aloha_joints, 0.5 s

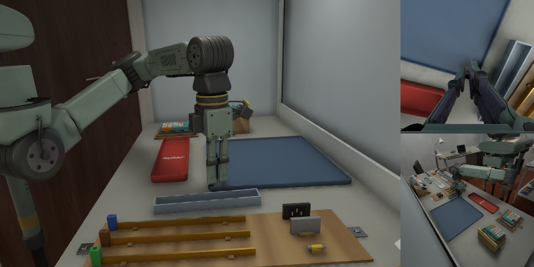R joints -60 110 74 118 64 94 -76, 619 -29 31, 0 0 -100, 24 -97 0, 7. Torso joints 503. Base. Camera 561 -579 288, 5 96 -29, 100 -7 -6
[-1.045, 1.928, 1.286, 2.060, 1.125, 1.640, -1.320, 0.06, 0.503, 0.000, 0.000, 0.000]

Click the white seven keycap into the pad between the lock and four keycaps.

[-1.064, 1.918, 1.294, 2.043, 1.138, 1.647, -1.281, 0.07, 0.503, 0.000, 0.000, 0.000]
